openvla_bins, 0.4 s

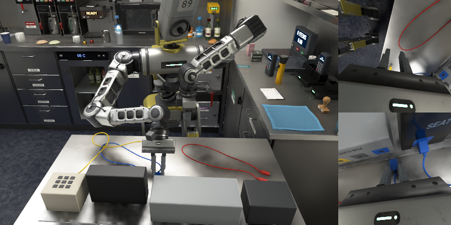R -38 212 877, -2 100 -7, -100 -2 6, 19. L 74 36 1038, 2 86 51, 4 51 -86, 26. Base. Camera 676, -1 -86 -52

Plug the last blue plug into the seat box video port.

147 133 120 128 128 128 0 128 128 128 128 128 128 59 128 128 128
